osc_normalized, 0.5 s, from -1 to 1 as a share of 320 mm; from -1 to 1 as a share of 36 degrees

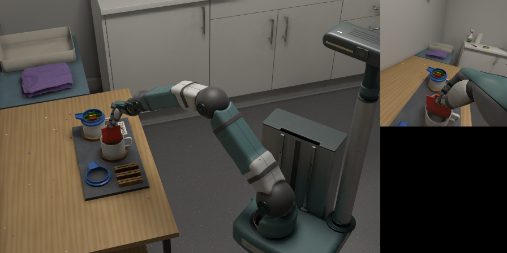R -22 -737 179, 37 -36 -86, -69 -73 0, 0, tips 15 40 125, 16 55 126, 6 45 65. Base. Camera 1169 506 1496, -63 -46 -62, -58 81 -2

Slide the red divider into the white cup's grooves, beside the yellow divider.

[0.001, 0.000, -0.013, 0.000, 0.000, 0.000, 1.00, 0.000, 0.000, 0.000, 0.000, 0.000, 0.000, 0.000, 0.000, 0.000, 0.000, 0.000, 0.000]
